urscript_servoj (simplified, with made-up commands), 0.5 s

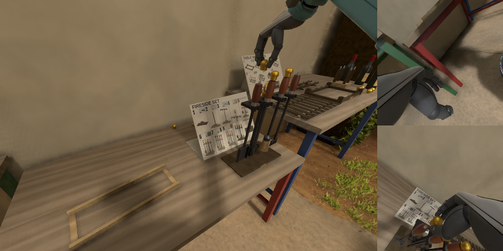R joints 141 37 -89 38 91 -85 -3, 690 -402 1120, 2 -1 -100, 100 7 2, 20, tips 15 29 124, 21 64 125, 4 64 125. L joints -45 2 37 99 95 -36 -87, 95 420 483, 0 0 -100, -100 0 0, 49, tips 15 -15 124, 21 -79 126, 4 -79 125. Torso joints 127. Base. Head -15 31. Camera 242 -24 1200, 83 -23 -51, -26 -96 0
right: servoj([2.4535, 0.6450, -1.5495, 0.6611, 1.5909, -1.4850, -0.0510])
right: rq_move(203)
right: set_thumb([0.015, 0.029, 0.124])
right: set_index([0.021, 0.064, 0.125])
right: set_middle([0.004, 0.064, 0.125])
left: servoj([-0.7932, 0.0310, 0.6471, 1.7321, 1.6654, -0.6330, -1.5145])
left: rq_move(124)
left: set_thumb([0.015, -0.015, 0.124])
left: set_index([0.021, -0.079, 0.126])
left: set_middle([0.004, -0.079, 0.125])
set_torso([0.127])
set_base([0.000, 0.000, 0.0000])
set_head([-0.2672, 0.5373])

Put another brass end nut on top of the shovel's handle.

right: servoj([2.4179, 0.6960, -1.5430, 0.7620, 1.5825, -1.4533, -0.0048])
right: rq_move(242)
right: set_thumb([0.016, 0.041, 0.121])
right: set_index([0.021, 0.057, 0.123])
right: set_middle([0.004, 0.060, 0.124])
left: set_thumb([0.015, -0.014, 0.124])
set_base([0.000, 0.000, 0.0001])
set_head([-0.2661, 0.5378])
